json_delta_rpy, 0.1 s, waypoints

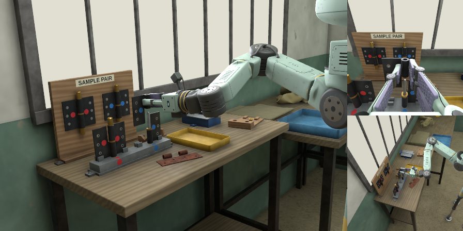R 664 367 174, 95 28 -11, 28 -96 0, 19. Base. Camera -300 841 390, 84 -49 -24, -51 -86 -4

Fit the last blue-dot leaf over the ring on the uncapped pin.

{"arm": {"position": {"x": 0.0, "y": 0.0, "z": -15.0}, "rotation": {"roll": 0.1, "pitch": -0.4, "yaw": -0.1}, "grip": 0.00}, "base": {"forward": -0.2, "left": 0.1, "turn_left": 0.0}}
